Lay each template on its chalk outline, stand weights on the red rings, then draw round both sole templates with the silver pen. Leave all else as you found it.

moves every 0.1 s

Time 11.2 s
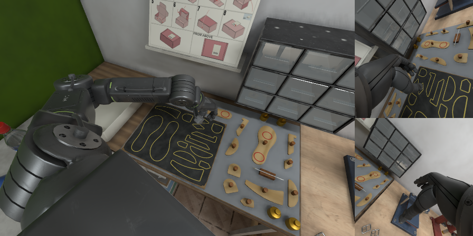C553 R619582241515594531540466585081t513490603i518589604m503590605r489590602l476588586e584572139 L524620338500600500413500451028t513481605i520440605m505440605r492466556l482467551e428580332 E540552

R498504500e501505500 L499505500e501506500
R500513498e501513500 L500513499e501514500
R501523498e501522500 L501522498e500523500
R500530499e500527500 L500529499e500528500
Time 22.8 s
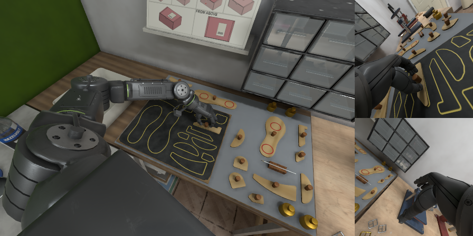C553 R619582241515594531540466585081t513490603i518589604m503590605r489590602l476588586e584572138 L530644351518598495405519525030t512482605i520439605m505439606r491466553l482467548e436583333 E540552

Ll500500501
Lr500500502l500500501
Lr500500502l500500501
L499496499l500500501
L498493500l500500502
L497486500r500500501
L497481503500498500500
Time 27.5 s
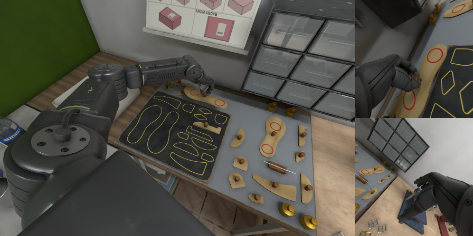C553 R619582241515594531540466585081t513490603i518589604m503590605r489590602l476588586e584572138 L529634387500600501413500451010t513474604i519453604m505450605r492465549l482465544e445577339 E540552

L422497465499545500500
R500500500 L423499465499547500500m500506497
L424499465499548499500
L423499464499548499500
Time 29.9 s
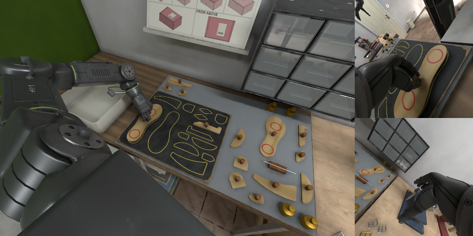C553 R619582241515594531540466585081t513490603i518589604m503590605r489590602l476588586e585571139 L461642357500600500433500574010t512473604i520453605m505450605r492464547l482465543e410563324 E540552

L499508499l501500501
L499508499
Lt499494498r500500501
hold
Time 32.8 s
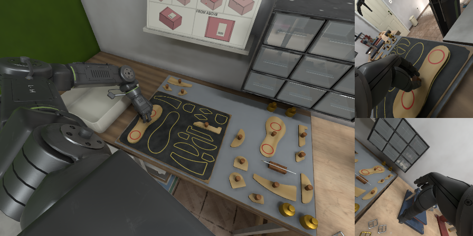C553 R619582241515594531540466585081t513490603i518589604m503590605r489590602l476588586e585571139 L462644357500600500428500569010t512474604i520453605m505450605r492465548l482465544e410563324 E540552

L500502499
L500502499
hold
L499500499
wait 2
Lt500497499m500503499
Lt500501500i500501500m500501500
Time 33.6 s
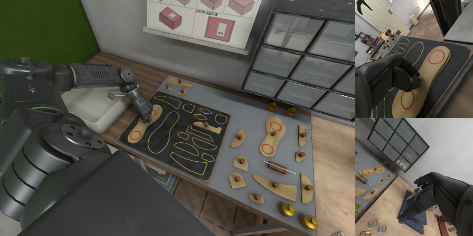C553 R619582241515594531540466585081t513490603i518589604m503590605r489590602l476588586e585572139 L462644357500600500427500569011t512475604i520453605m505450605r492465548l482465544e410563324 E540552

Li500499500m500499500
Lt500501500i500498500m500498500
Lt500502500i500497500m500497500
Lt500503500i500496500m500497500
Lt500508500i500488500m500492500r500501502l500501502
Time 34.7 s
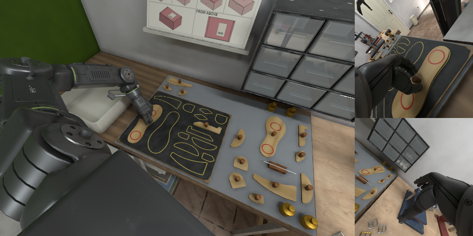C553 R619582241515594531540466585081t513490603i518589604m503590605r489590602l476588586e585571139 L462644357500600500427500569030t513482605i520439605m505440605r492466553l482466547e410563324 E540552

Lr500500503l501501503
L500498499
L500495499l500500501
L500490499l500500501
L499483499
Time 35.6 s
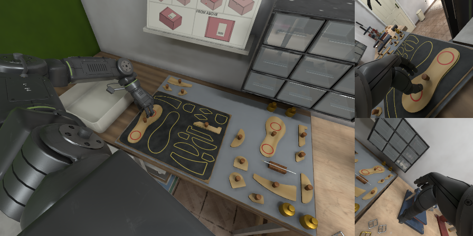C553 R619582241515594531540466585081t513490603i518589604m503590605r489590602l476588586e585572139 L464637363500600500418500557030t513482605i520439605m505440605r492466556l482467550e409561324 E540552

L515495544500453500500
L514497543501450500500
L513498540501450500500
L513499539501450500500
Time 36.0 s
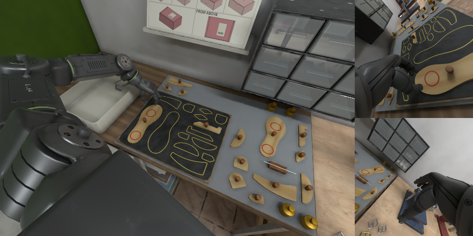C553 R619582241515594531540466585081t513490603i518589604m503590605r489590602l476588586e585572138 L469636378499600499400499505030t513482605i520439605m505440605r492466556l482467550e410562324 E540552

L513500538501449500500e504499504
L513501539501449500500
L514501540502449499500
L516503541502450499500
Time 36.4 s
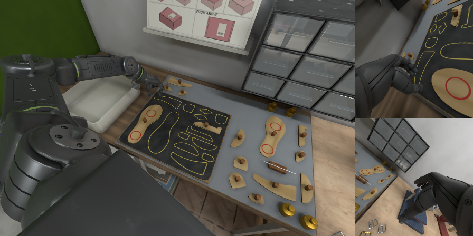C553 R619582241515594531540466585081t513490603i518589604m503590605r489590602l476588586e585572139 L473636391499600499414498449030t513482605i520439605m505440605r492466556l482467550e413563326 E540552

L519506545502452499500
L523510551502457500500
L525512553502467500500
L524511548501480500500
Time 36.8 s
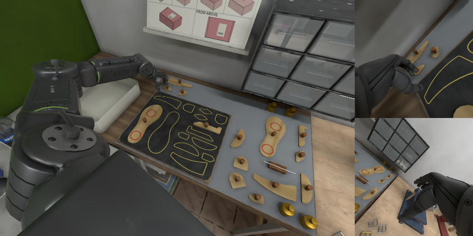C553 R619582241515594531540466585081t513490603i518589604m503590605r489590602l476588586e585572139 L480639407500600499450499413030t513482605i520439605m505440605r492466556l482467550e424571332 E540552

L518507536
hold
L503501507
hold
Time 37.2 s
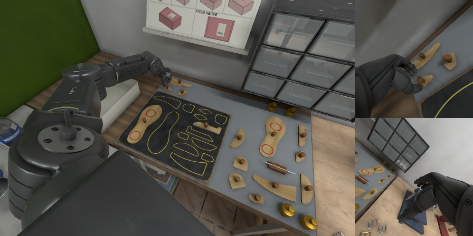C553 R619582241515594531540466585081t513490603i518589604m503590605r489590602l476588586e584572138 L484641416500600499457499410030t513482605i520439605m505440605r492466556l482467550e434575336 E540552

hold
hold
hold
hold
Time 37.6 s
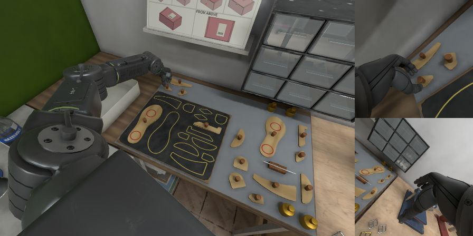C553 R619582241515594531540466585081t513490603i518589604m503590605r489590602l476588586e585572138 L485641417500600499457500410030t513482605i520439605m505440605r492466556l482467550e435576336 E540552

L500506499t500495500i500505500m500505500
L500512500
L500514500t500495500i500505500m500505500
L500511500t500495500i500505500m500505500
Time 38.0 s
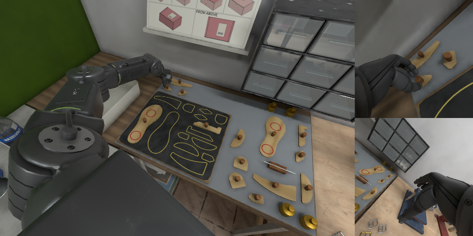C553 R619582241515594531540466585081t513490603i518589604m503590605r489590602l476588586e585572138 L485644417500600500457500410021t513478605i520444605m505444605r492466556l482467550e437577336 E540552

L499507499t500496500i500505500m500505500
Lt500496500i500506500m500505500
Lt500495500i500506500m500505500
L500499499t500499500i500501500m500505500
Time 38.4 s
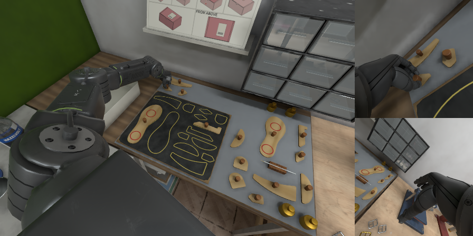C553 R619582241515594531540466585081t513490603i518589604m503590605r489590602l476588586e585572138 L485646417500600500457500410012t513474605i520449606m505450605r492466556l482467550e437578336 E540552

Lt500496499i499502499m500501499r500500499l500500499
Lt501491497i499504498m500503498r500500498l500500498
Lm500502498r500500497l501500498
Li499505498m500504498l501500498
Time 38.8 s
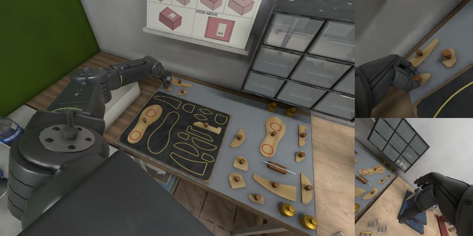C553 R619582241515594531540466585081t513490603i518589604m503590605r489590602l476588586e585572138 L485646417500600500457500410011t513473604i520450605m506450605r492466554l482467549e437578336 E540552

Lt500492498r500500498l501500498
Lr500500498l500500498
Lt500491498r499500498l500500498
Lr499500498l500500498
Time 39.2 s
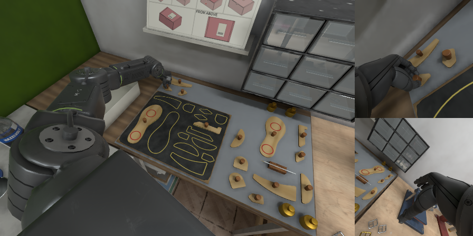C553 R619582241515594531540466585081t513490603i518589604m503590605r489590602l476588586e585572138 L485646417500600500457500410011t513473605i520450605m506450605r492466551l483467546e437578336 E540552

L502493496t501490497r500500498
L507482492r500500498l500499498
L519475482501499500500r500499498
L534476468500497500500e489488500
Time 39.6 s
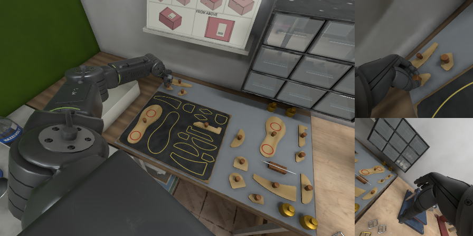C553 R619582241515594531540466585081t513490603i518589604m503590605r489590602l476588586e585572138 L487642415500600500457500410010t513473604i520450605m506450605r492466549l482466544e435576335 E540552

L548483455500495500500e496493501
L556490449500494500500r500499499l500499499
L559496446500494500500
L560498446500493500500
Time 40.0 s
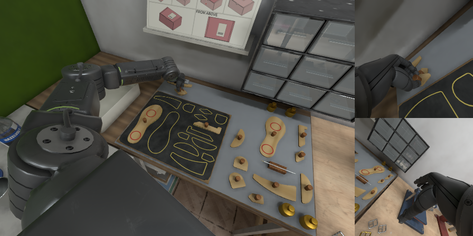C553 R619582241515594531540466585081t513490603i518589604m503590605r489590602l476588586e585572138 L504638400500600500463500407010t513473604i520450605m506450605r492465548l482466543e435575336 E540552

L559500446499493500500
L559501447499493500500
L555504451499495500500e537516503
L547510457500496499500e536517501
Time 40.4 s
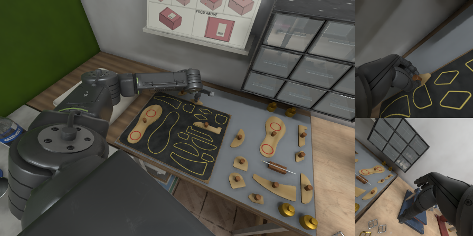C553 R619582241515594531540466585081t513490603i518589604m503590605r489590602l476588586e585572138 L524638382500600500470500405010t513473604i520450605m506450605r492465548l482465543e445581337 E540552

L533514469e528513500
L517516482
L506513493
L500511498
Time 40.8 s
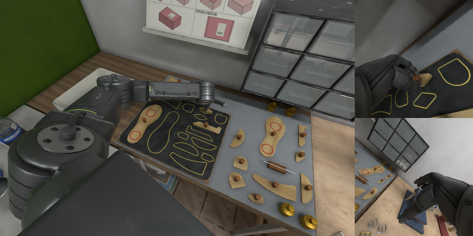C553 R619582241515594531540466585081t513490603i518589604m503590605r489590602l476588586e584572138 L533643374500600500472500404010t513473604i520450605m506450605r492465548l482465543e452585337 E540552

L499507500
hold
hold
hold
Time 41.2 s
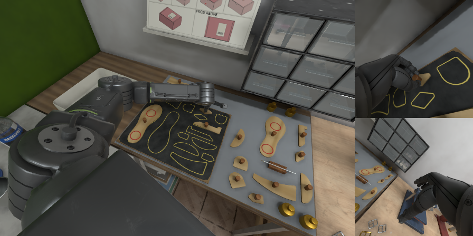C553 R619582241515594531540466585081t513490603i518589604m503590605r489590602l476588586e585572139 L533644374501600500472500404010t513473604i520450605m506450605r492465548l482465543e452586337 E540552

hold
L499500500
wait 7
Li500505499r500499499
Lt501496499i500502500m500502500
L499501499t500501500i499500500m500499500r500501500
Li499499500r500501501
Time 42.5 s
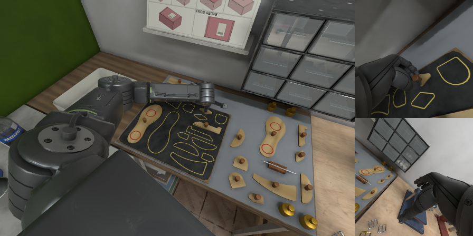C553 R619582241515594531540466585081t513490603i518589604m503590605r489590602l476588586e585572139 L533644374501600500472500404012t513474605i520449606m506449605r492465547l482465543e452585336 E540552

Lt500501500i500498500m500498500
Lt500502500i500498500m500498500
Lt500503500i500497500m500497500
Lt500508500i500492500m500492500r500500502l500501502
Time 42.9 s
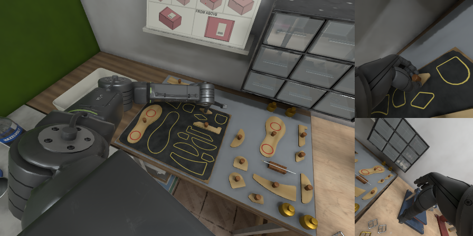C553 R619582241515594531540466585081t513490603i518589604m503590605r489590602l476588586e584572138 L533645374501600500472500404018t513477605i520446606m506446605r492465548l482465543e452586336 E540552

Lt500506500l500501504
Lr500501505
Lm500498500r500500503
Lr500500503l500500501
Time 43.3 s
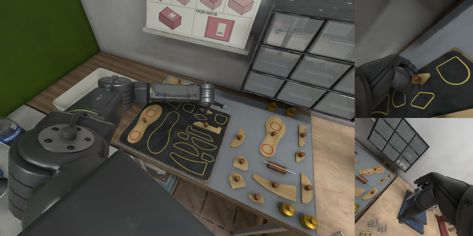C553 R619582241515594531540466585081t513490603i518589604m503590605r489590602l476588586e584572138 L533645374501600500472500404029t512482605i520440606m506440605r492465553l482466547e452586336 E540552

Lr500500502l500500501
Ll500500501
Ll500500501
L499498500r500501502l501501502
L499495500l501501502
L499489500
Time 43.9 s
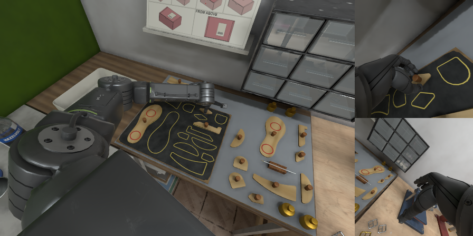C553 R619582241515594531540466585081t513490603i518589604m503590605r489590602l476588586e584572138 L533644374501600500472500404030t512482605i520440606m506440605r492466556l482467550e452585336 E540552

L499483499
L492479508500494500500
L481478521500484501500
L471482534500472501500e501490504
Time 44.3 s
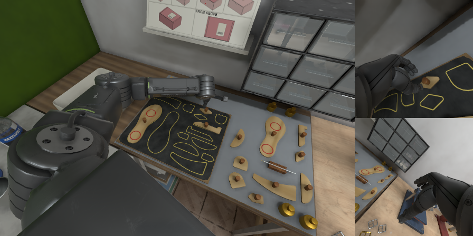C553 R619582241515594531540466585081t513490603i518589604m503590605r489590602l476588586e584572139 L530637378500600500482500402030t512482605i520440606m506440605r492467556l482467550e451583337 E540552

L465489541500463500500e507487506
L464495542500457500500e515478510
L464499542500454501500e525465514
L463501543500453501500e531463513
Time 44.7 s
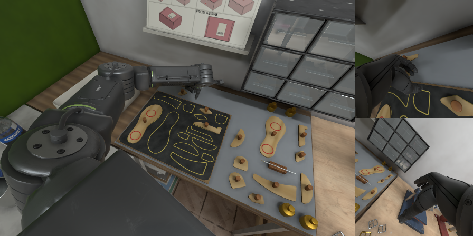C553 R619582241515594531540466585081t513490603i518589604m503590605r489590602l476588586e585572138 L518636392500600499530499405030t512482605i520440606m506440605r492467556l482467550e455577340 E540552

L461502546501453501500e537470509
L464507542501460501500e538485503
L471513533501472501500e534496499
L481513521501484500500e525502498
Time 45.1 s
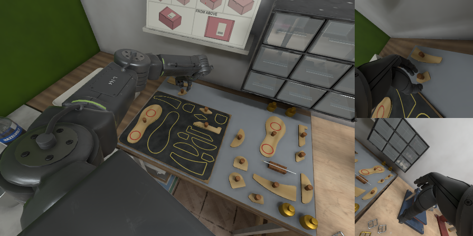C553 R619582241515594531540466585081t513490603i518589604m503590605r489590602l476588586e584572138 L507639405500600499567499426030t512482605i520440606m506440605r492467556l482467550e466569342 E540552

L489509511
hold
L498501500
hold
hold
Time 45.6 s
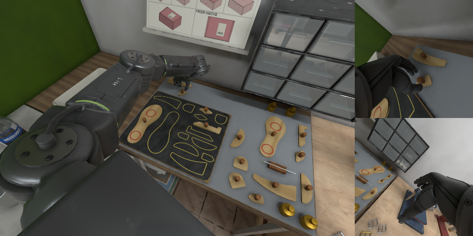C553 R619582241515594531540466585081t513490603i518589604m503590605r489590602l476588586e584572138 L506641407500600500570500428030t512482605i520440606m506440605r492467556l482467550e469570342 E540552

L499506499t500496500i500504500m500503500
L498512499t500495500i500506500m500505500
L498514499t500495500i500506500
L498511500t500495500i500506500m500505500
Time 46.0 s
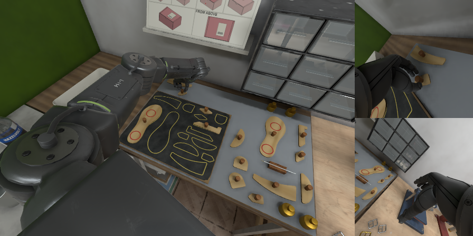C553 R619582241515594531540466585081t513490603i518589604m503590605r489590602l476588586e584572138 L505644407500600500570500428021t513478605i520445606m506444605r492467556l482467550e470572341 E540552

L498507499t500496500i500506500m500505500
Lt500496500i500506500m500505500
L499500499t500495500i500506500m500505500
Lt500500499i500501499m500505500
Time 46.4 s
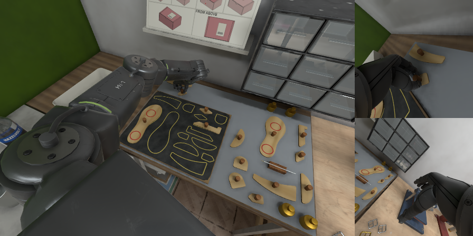C553 R619582241515594531540466585081t513490603i518589604m503590605r489590602l476588586e584572138 L505646407500600500570500428012t513474605i520450606m506449605r492467556l482467550e471573341 E540552

Lt500498500i499504499m499501500
Lt501492498i499505498m499502499r500500499l500500499
Lt501487497i499506498m499502498r500500497l500500498
Lm500503498
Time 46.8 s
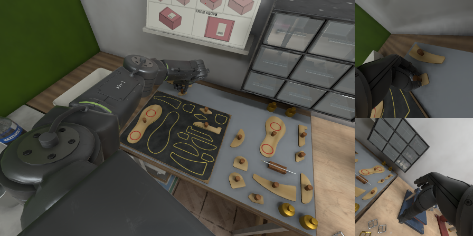C553 R619582241515594531540466585081t513490603i518589604m503590605r489590602l476588586e584572138 L505646407500600500570500428011t512474605i520451606m505451605r492467555l482467549e471573341 E540552

Li499507498m500504498l501500498
Lr500500498l501499498
Lr500500498
hold
Lr500500498l500500498
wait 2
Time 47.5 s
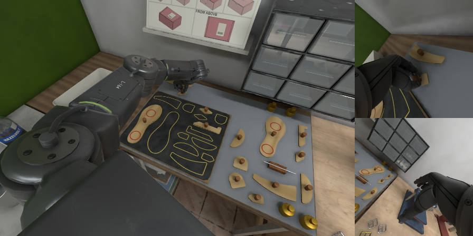C553 R619582241515594531540466585081t513490603i518589604m503590605r489590602l476588586e584572138 L505646407500600500570500428010t512473605i521451606m505451605r492467550l483467545e471573341 E540552

L498499499r500500498l500499498
hold
hold
Lt502490497r499499499l500499499
hold
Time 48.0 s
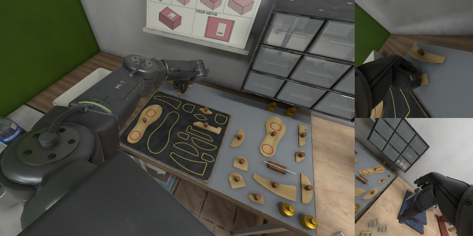C553 R619582241515594531540466585081t513490603i518589604m503590605r489590602l476588586e584572138 L505646407500600500570500428010t512473605i521451606m505451605r492466548l482465543e470573341 E540552

hold
L501488492500505500500
L503477483500512501500i498507498r500499499e474479507
L507474470500526500500e457473508
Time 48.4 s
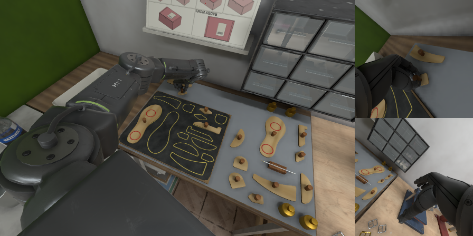C553 R619582241515594531540466585081t513490603i518589604m503590605r489590602l476588586e584572138 L505643405500600500566500425010t512473605i521451606m505451605r491466548l482465543e466570342 E540552

L509479458500539500500e447474504
L510488452499548500500e444481499
L510493451499552500500e449486496
L510497454499553500500e456489494
